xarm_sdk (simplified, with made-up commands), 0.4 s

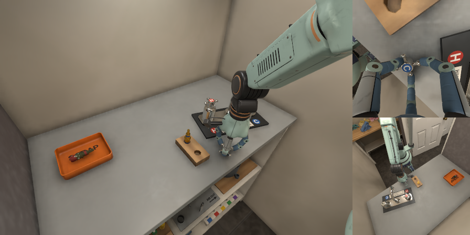R 327 -167 20, 0 0 -100, 44 -90 0, 40, tips 0 -28 146, 24 14 146, -24 14 146. Base. Camera 122 237 490, 60 -48 -64, -59 -80 5
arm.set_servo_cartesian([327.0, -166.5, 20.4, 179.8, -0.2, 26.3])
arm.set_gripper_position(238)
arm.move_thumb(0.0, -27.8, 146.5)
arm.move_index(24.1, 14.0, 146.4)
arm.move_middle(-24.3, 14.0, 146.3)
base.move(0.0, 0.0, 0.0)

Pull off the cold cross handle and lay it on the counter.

arm.set_servo_cartesian([326.7, -167.1, 20.4, 179.8, -0.2, 26.8])
arm.set_gripper_position(271)
arm.move_thumb(0.0, -31.6, 146.6)
arm.move_index(27.5, 15.5, 146.6)
arm.move_middle(-27.7, 15.7, 146.4)
